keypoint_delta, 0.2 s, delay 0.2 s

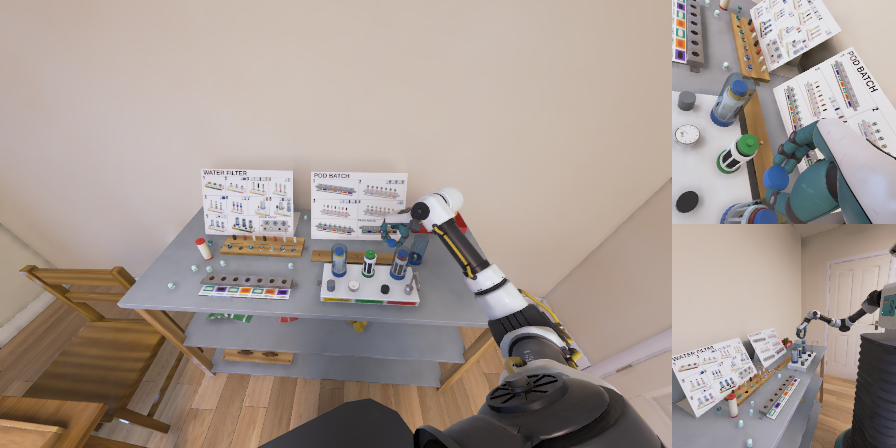R 184 517 528, 0 100 0, -73 0 69, 24, tips 15 26 124, 24 66 126, 7 65 125, -10 42 58, -22 42 52. Base. Head -22 40. Camera 723, 0 64 76, 100 0 0

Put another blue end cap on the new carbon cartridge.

R436529503489500511510500491t500506498i499497499m500497499r500500501l501499500 B500500500 E500500
